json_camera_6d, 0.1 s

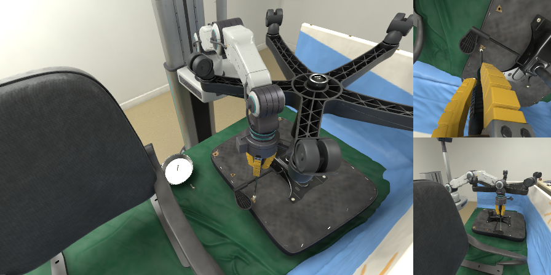R 157 94 620, 10 71 69, 33 -68 65, 16. Camera 1549, -9 -67 -74
{"arm": {"position": [0.157, 0.094, 0.620], "rotation": [-0.939, -0.161, 0.304, 0.329, -0.681, 0.654], "gripper": 0.016}}

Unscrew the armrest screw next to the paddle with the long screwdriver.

{"arm": {"position": [0.157, 0.094, 0.620], "rotation": [-0.939, -0.161, 0.304, 0.328, -0.681, 0.654], "gripper": 0.004}}
